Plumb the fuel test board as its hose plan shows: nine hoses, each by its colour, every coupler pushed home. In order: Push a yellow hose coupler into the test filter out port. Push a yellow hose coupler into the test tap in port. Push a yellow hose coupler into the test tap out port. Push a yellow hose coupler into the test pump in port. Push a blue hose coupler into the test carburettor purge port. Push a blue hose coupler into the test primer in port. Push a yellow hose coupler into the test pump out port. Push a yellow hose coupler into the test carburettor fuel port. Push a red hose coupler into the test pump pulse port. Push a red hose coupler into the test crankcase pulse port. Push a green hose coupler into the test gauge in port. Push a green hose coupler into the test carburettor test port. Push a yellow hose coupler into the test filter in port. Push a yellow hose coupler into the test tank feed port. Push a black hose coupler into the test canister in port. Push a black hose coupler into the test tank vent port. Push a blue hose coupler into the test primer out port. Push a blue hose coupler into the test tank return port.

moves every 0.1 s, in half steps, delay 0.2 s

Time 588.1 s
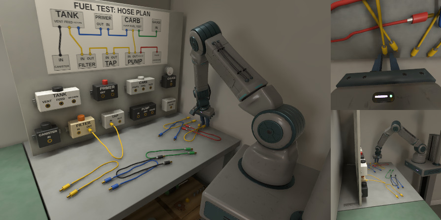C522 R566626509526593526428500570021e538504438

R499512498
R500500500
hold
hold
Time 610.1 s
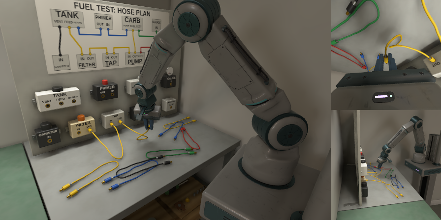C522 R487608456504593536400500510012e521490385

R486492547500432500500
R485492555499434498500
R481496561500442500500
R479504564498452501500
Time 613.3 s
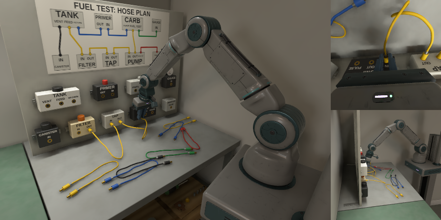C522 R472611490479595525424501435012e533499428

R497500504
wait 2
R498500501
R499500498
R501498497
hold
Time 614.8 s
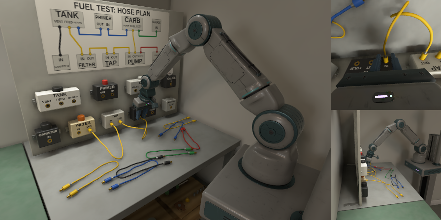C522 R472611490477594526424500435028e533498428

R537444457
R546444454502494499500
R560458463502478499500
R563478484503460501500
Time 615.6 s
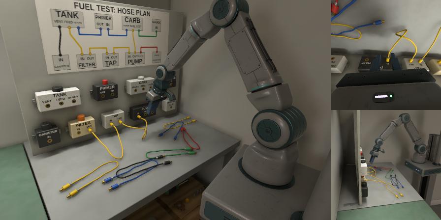C522 R487598481470593522442501419028e553484425

R538512510502430504500
R539508485500430504500
R541504457499428503500
R545502439499428503500
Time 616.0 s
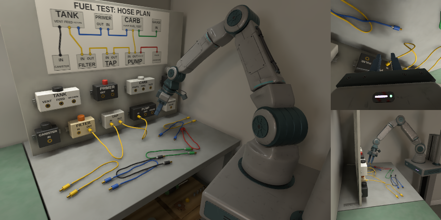C522 R495602488461592506485501401028e571491442

R545502428500430500500
R545506430500430500500
R545516444499430498500
R548526462501430497500
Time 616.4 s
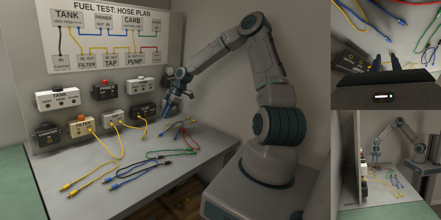C522 R504602477461591487534501406028e585494447

R546540486501430497500
R547552505503430496500
R547562519503430496500
R543562523503436496500
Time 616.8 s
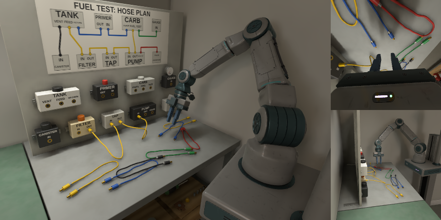C522 R513607469472592471574501433028e591500452

R523552511503452496500
R506538499504470498500
R496520493502486499500
hold
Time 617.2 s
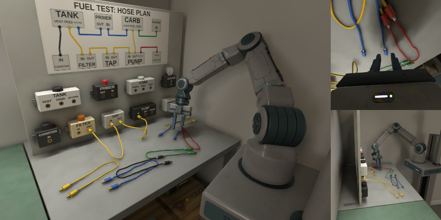C522 R521618472488593464595501470028e591512460

hold
hold
R500502500
R498508496
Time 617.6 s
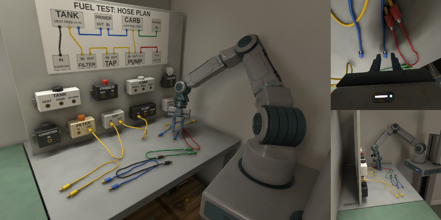C522 R520621471491593464597500476028e589513461

R496516493500502500500
R495518489
R495520489
R496518493
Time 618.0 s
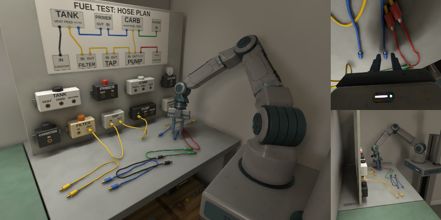C522 R520623471490593464597501475028e589514462

R499516498
R500510500
R500508500
hold
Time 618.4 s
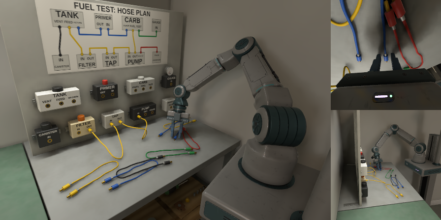C522 R519626469490593464597500475028e588516463

hold
R500500500500500500472
hold
hold
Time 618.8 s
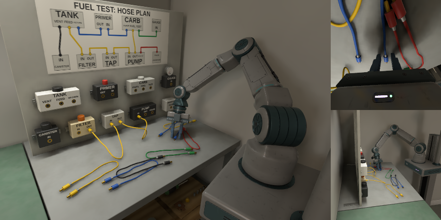C522 R519627469490593464597500475028e587516463

hold
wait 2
R500472500
R502442499500502500500
R515418495500514500500e533448468
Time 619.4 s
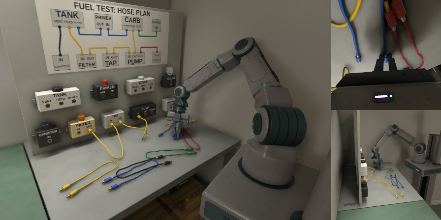C522 R519627469490593464597500475013e587516463

R530412489500528500500
R551410486498546501500
R564408481498560501500
R571410477498568501500
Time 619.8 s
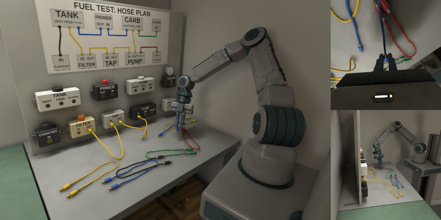C522 R523611468486593466593501463013e593506457

R571410477500568500500
R557414476500568500500
R541418475497568499500
R513424473497568499500
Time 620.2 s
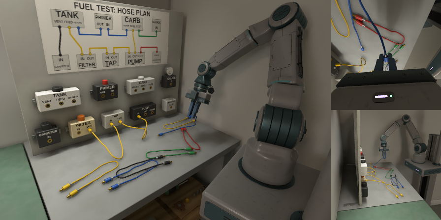C522 R537593464472593476566501425013e606487436

R487428471498568501500
R453434468500568500500
R423440467500568500500
R397448469500568500500
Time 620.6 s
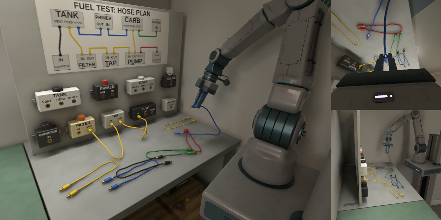C522 R539578459464593491524500403013e603472410

R386456474500566500500
R397468491501556502500
R414478512499546503500
R426486526499542503500
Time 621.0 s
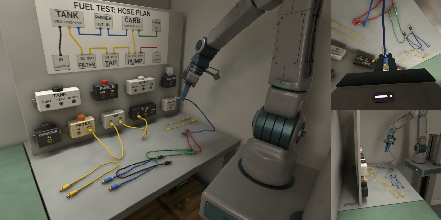C522 R519568453465593508478501402013e583465388

R427494541499542503500
R428502557501540502500
R433510576500540500500
R437514592500540500500
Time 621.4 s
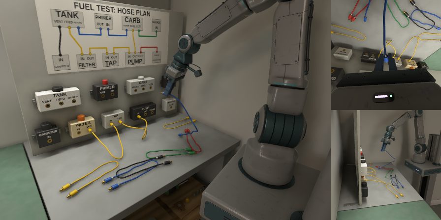C522 R503565458468593518451500413013e584467399

R433518594500538500500
R433520581502532499500
R436520564503524501500
R439516540501514502500
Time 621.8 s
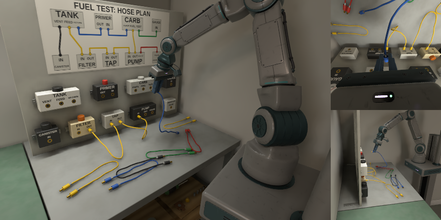C522 R490569476474593525430500428013e574474417

R444512522
R448512513
R454512507
R470506504
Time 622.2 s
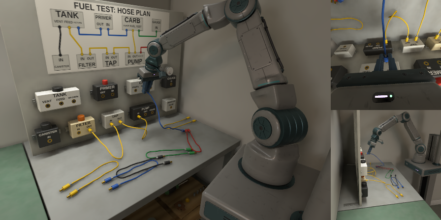C522 R477572483476593527425500434013e563481427

R489502501
hold
hold
hold
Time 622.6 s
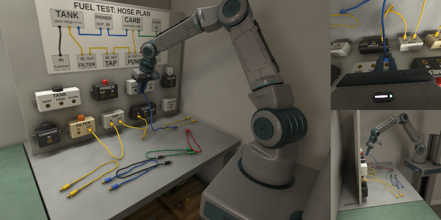C522 R472573484476593527425500434013e558484429

hold
hold
hold
hold
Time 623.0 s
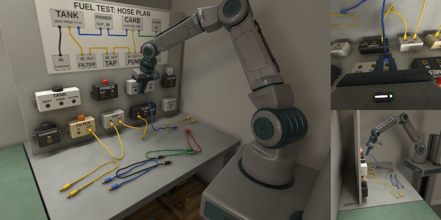C522 R473573484476593527425500434013e558484429

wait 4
R498498501
R496498504
R493498508
R493500508
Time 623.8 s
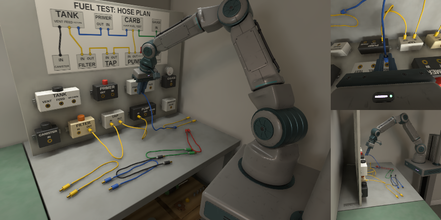C522 R472573484476593527425500434013e558484429

R493500508
R493500508
R491498509
R491498509
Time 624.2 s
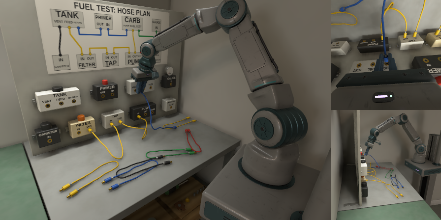C522 R471573485476593527425500434013e557485430

R493498508
R492500511
R488500513
R488500515
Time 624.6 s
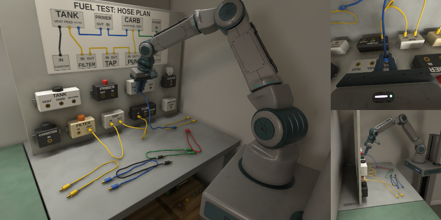C522 R470573487476593527425500434013e556487431

R488500515
R486500516
R483500520
R482500522
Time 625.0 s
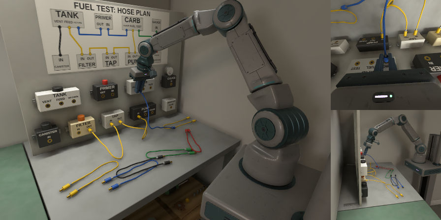C522 R469573487477594526425500434013e555488433

R483500520
R480500523
R496502504501500502500
R496502504504500503500
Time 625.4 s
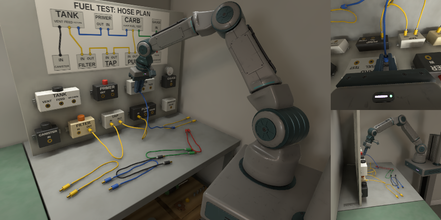C522 R468573488478594525425500434013e554489434

hold
hold
hold
hold
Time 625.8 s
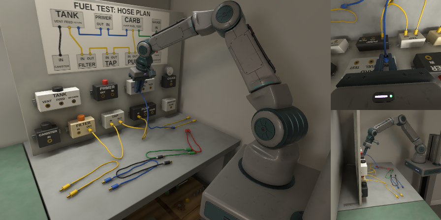C522 R468573488478594526425500434013e554489433

hold
hold
hold
R498502501500500500500
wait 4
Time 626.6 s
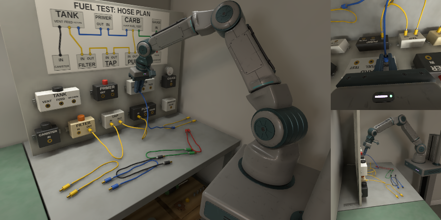C522 R468573488478594526425501434013e554489433

R500500500
hold
hold
hold
R500500500500500500516
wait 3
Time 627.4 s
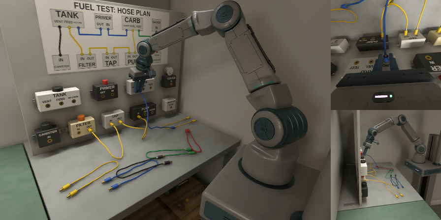C522 R468573488478594526425501434029e554489433

R503494496501500502500
R510476488503500505500
R521458478
R530446467
R541452461499504498500
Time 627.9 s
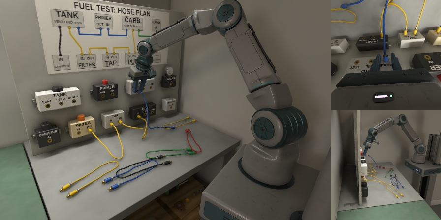C522 R469572487477594527425500434029e556487431

R557470462498514496500
R565498483494528496500
R558534527489546496500
R548564561484556495497
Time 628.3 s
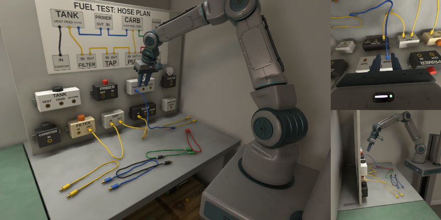C522 R477563481477593528422500437029e562479422

R548576563480560492500
R559572542477558494500
R572566513471556496500e505526542
R578568499468556498500e518522540
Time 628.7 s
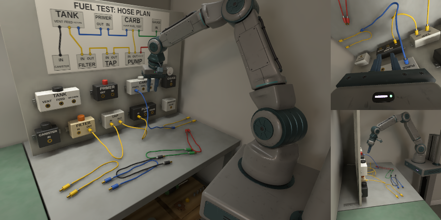C522 R488573489490597524405499468026e560482427

R572574495467556501500e519524542
R561580501470556504500e516532546
R548588507472556507500
R541594515475558508500
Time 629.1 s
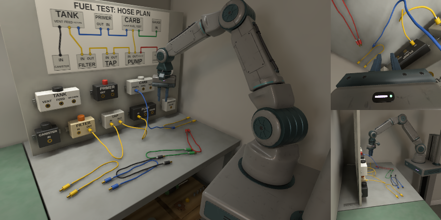C522 R502587490498600505400498507026e562487435

R534594519478558509500
R526586516482550509500
R517572507490534507500
R510552502496518504500
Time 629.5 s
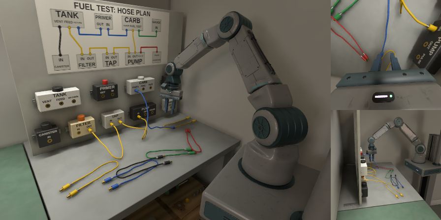C522 R511605492492599489411498546026e565496445

R504526498
R502508499
hold
hold
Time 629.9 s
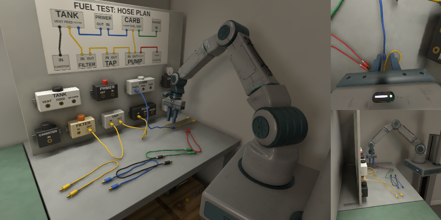C522 R513616493487598486420498560026e566501450

R503504501511506490500
R507510501521510480500
R508514498526510476500
R508514498522508478500
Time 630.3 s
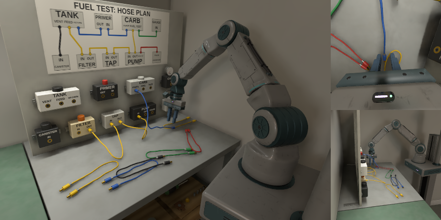C522 R514616493488599488421498561026e564501449

R507510501513506487500
hold
hold
hold
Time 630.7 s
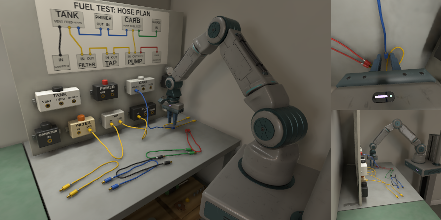C522 R515619493502600503424500566026e554498443

R500502500500500500497
R500506500
R500510500499498498500
R500510500
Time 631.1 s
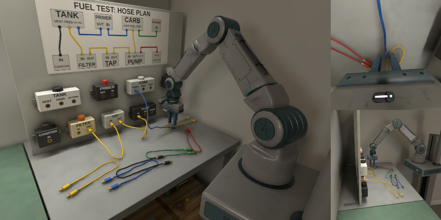C522 R515619493502600503425499566023e553498443

R500510500
R501510502500498500500
R501510502
R500510500500498500500
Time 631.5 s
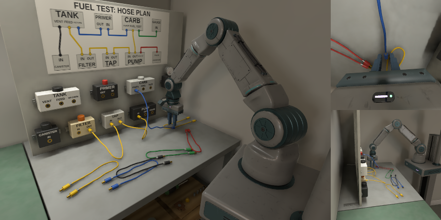C522 R515621493503600503424500565023e553499443

R500510500
R502510499
R500510500
R500512500
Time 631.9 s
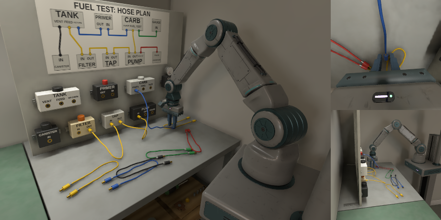C522 R515623493503600503423500564023e552500444

R500512500
R500508500
R500504500
hold
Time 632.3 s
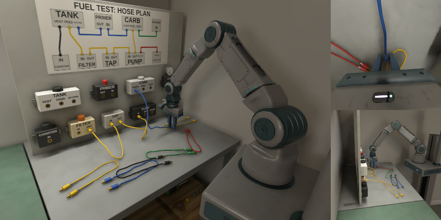C522 R515625493503600503423501564023e552502445

hold
hold
R500500500500500500478
Re506500504
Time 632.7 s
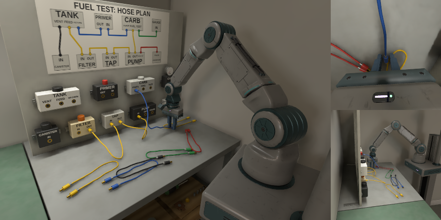C522 R515626493503600503423500564023e551502445

hold
hold
hold
hold
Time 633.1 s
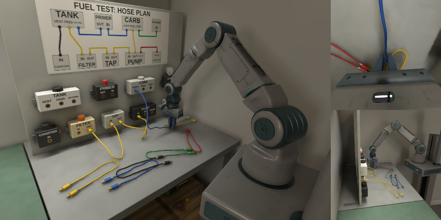C522 R516626493503600503423500564013e552502446

R500472500
R503444501500496500500
R509426509504484498500
R520430517504468496500
R529442526506452495500
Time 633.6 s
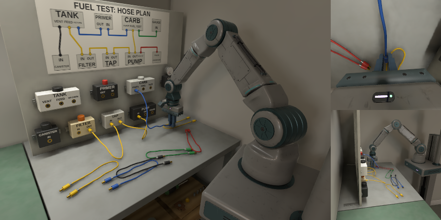C522 R515621494503600503423500564012e553499444

R532452533509442496500
R530446532512438496500
R517428529513440495500e544466480
R495402516515456495500e532458461
